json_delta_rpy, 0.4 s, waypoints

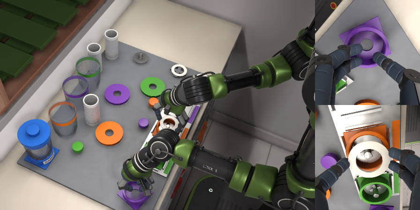R 400 0 882, 0 0 -100, -100 8 0, 59, tips 0 -36 145, 12 39 146, -12 40 147. L 400 264 870, 0 0 -100, 73 69 0, 16, tips 0 17 145, 12 -16 147, -12 -16 147. Base. Camera 233 692 1918, 18 -57 -80, -91 -41 9

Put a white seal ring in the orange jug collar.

{"right": {"position": {"x": 1.9, "y": -1.0, "z": -3.6}, "rotation": {"roll": 0.5, "pitch": -0.1, "yaw": 0.0}, "grip": 0.35, "thumb": {"thumb_x": 0.0, "thumb_y": 6.2, "thumb_z": -0.7}, "index": {"index_x": 0.0, "index_y": -6.2, "index_z": -0.8}, "middle": {"middle_x": 0.0, "middle_y": -4.9, "middle_z": -0.5}}, "left": {"position": {"x": -0.1, "y": -0.7, "z": -2.2}, "grip": 0.20, "thumb": {"thumb_x": 0.0, "thumb_y": 8.5, "thumb_z": 0.0}, "index": {"index_x": 0.0, "index_y": -8.0, "index_z": 0.0}, "middle": {"middle_x": 0.0, "middle_y": -8.5, "middle_z": 0.0}}}
